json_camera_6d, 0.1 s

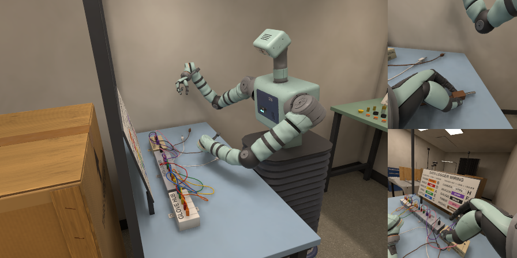R -60 -212 1508, 22 94 -25, -84 6 -54, 16, tips 12 20 104, 12 60 106, 5 36 62. L 120 101 1512, 64 37 67, 61 29 -74, 3, tips 13 -27 104, 14 -49 105, 6 -36 56. Base. Camera 1535, -5 -91 -40
{"right": {"position": [-0.060, -0.212, 1.508], "rotation": [0.498, -0.332, -0.801, -0.838, 0.055, -0.543], "gripper": 0.016, "thumb": [0.012, 0.020, 0.104], "index": [0.012, 0.060, 0.106], "middle": [0.005, 0.036, 0.062]}, "left": {"position": [0.120, 0.101, 1.512], "rotation": [0.471, -0.881, 0.040, 0.605, 0.290, -0.742], "gripper": 0.003, "thumb": [0.013, -0.027, 0.104], "index": [0.014, -0.049, 0.105], "middle": [0.006, -0.036, 0.056]}, "base": [0.000, 0.000, 0.000]}

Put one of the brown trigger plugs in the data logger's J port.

{"right": {"position": [-0.060, -0.212, 1.508], "rotation": [0.498, -0.331, -0.802, -0.838, 0.055, -0.543], "gripper": 0.016, "thumb": [0.012, 0.020, 0.104], "index": [0.012, 0.060, 0.106], "middle": [0.005, 0.037, 0.062]}, "left": {"position": [0.120, 0.101, 1.512], "rotation": [0.471, -0.881, 0.040, 0.605, 0.290, -0.741], "gripper": 0.000, "thumb": [0.014, -0.038, 0.100], "index": [0.015, -0.039, 0.101], "middle": [0.006, -0.036, 0.055]}, "base": [0.000, 0.000, 0.000]}
